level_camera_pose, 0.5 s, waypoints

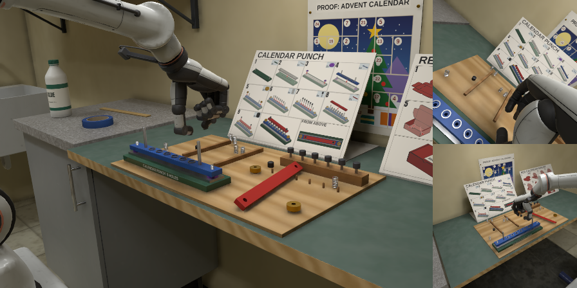R -57 260 1000, 2 100 2, 64 -3 77, 21, tips 23 37 155, 24 96 156, 9 62 105, -14 57 94, -30 56 85. Base. Camera 1229, -1 28 96, 100 5 0
R486565500502600502564497577021t500500500i500500500m500500500r500500500l500500500 B500500500

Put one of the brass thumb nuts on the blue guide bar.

R514569495502600503549496587021m500500499
